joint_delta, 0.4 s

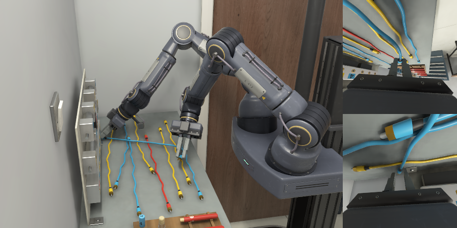R joints 19 55 15 88 -125 25 103, 677 -284 28, 70 -12 -71, 17 99 0, 23. L joints -46 66 5 95 -59 77 155, 398 -10 60, 33 63 -70, -88 47 0, 11. Torso joints 504. Base. Camera 617 1055 727, -15 -89 -42, -99 17 0

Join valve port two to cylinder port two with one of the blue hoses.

R510504497498480493513500 L500500500500500500500489 B500500500
